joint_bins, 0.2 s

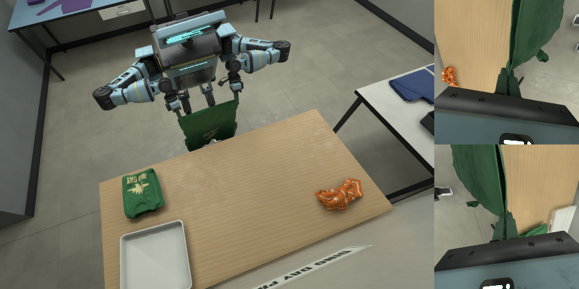R joints 131 51 -91 140 -105 85 -8, 422 -170 217, 46 8 -88, 87 12 47, 3. L joints 123 51 -83 140 -108 90 -9, 425 175 215, 47 -6 -88, -87 12 -47, 3. Torso joints 393. Base. Camera 1161 -132 1131, -48 10 -87, 32 94 -7

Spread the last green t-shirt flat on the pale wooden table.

129 128 129 129 129 129 129 11 128 128 128 129 128 128 129 0 128 171 128 128
